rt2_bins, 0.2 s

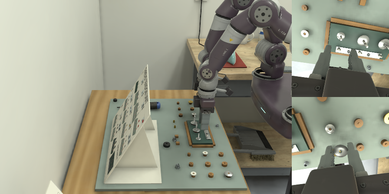R 339 -158 61, 1 -1 -100, 1 -100 1, 29. L 372 64 96, 1 0 -100, 1 -100 0, 37. Base. Camera 604 1219 781, -1 -90 -44, -100 1 0

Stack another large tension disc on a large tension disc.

0 143 160 143 127 128 128 192 118 164 122 128 128 128 154 128 128 128
